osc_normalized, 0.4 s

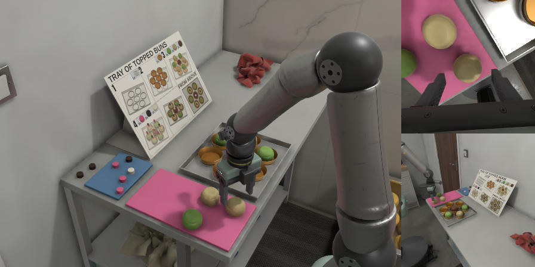R 392 -85 72, 1 0 -100, -36 -93 0, 73. Base. Camera -30 603 863, 50 -63 -59, -78 -62 0

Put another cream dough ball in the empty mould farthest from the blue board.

[0.000, 0.004, -0.052, 0.000, 0.000, 0.000, -0.33, 0.000, 0.000, 0.000]
